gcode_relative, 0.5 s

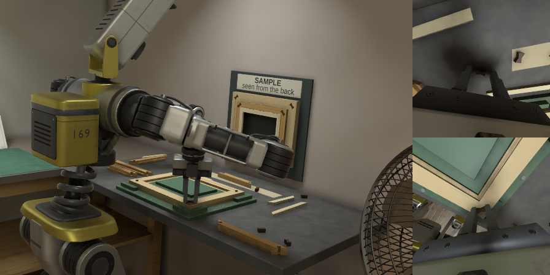R 266 -129 906, 2 1 -100, 72 -69 0, 19. L 618 255 879, 0 0 -100, -41 -91 0, 42. Base. Camera -638 -1091 1339, 69 70 -19, 72 -69 7

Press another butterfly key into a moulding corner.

T1 G91 G1 X0.0 Y0.0 Z0.0 A0.0 B0.0 C0.0 S0.9
T2 G91 G1 X-0.1 Y-0.1 Z-0.3 A0.0 B0.0 C0.0 S0.0
